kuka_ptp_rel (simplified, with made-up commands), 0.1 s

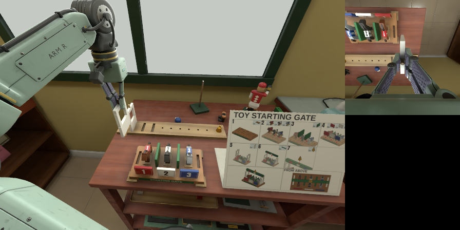R joints -82 114 65 94 -117 -110 -23, 623 219 263, 0 1 -100, -1 100 1, 9. Torso joints 608. Base. Camera 242 6 529, 78 6 -62, 8 -100 0

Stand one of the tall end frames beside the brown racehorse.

PTP_REL {A1 -1.52, A2 -0.99, A3 -0.11, A4 4.41, A5 -0.32, A6 1.66, A7 -2.31}
GRIP(0.0)
